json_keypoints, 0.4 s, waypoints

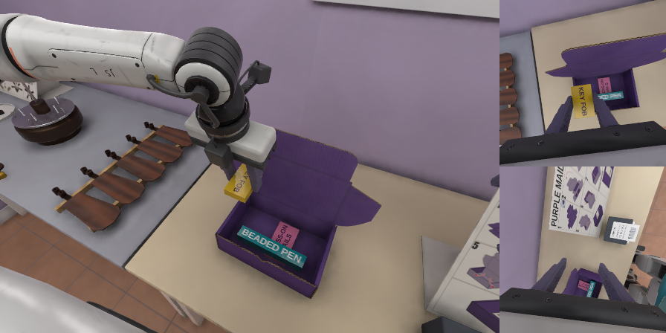R 404 -208 334, 26 -1 -97, -97 3 -26, 80. L 429 153 219, 27 -2 -96, -12 -99 -1, 46. Base. Camera 145 29 571, 65 25 -71, 36 -93 0
{"right": {"points": [373.3, -207.1, 449.7, 452.3, -209.1, 346.5, 356.0, -206.6, 320.9]}, "left": {"points": [396.7, 155.0, 334.8, 425.2, 119.6, 218.9, 433.3, 185.5, 219.7]}, "base": [0.0, 0.0, 0.000]}

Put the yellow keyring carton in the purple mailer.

{"right": {"points": [373.3, -207.1, 449.5, 452.2, -209.0, 346.3, 355.9, -206.5, 320.8]}, "left": {"points": [420.4, 129.9, 201.3, 441.9, 98.3, 84.0, 449.1, 154.8, 83.9]}, "base": [-0.1, 0.1, 0.000]}
